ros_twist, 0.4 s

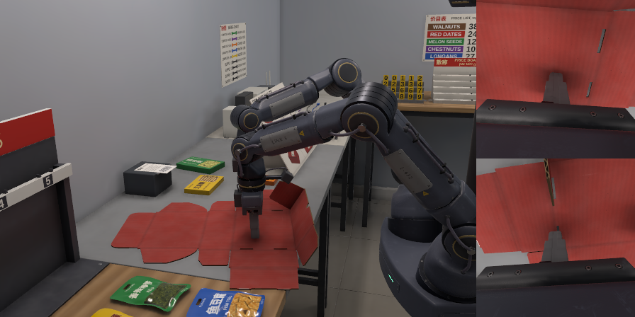R 534 -121 48, -6 0 -100, 1 100 0, 0. L 518 51 15, -4 0 -100, 1 100 0, 0. Base. Camera 477 1136 545, 7 -95 -29, -100 -7 -2

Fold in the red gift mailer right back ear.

right_twist: {linear: {x: 0.142, y: -0.174, z: -0.017}, angular: {x: 0.01, y: -0.11, z: 0.00}}
right_gripper: {position: 0.000}
left_twist: {linear: {x: 0.001, y: -0.001, z: 0.000}, angular: {x: 0.00, y: 0.00, z: 0.00}}
left_gripper: {position: 0.000}
cmd_vel: {linear: {x: 0.000, y: 0.000}, angular: {z: 0.000}}
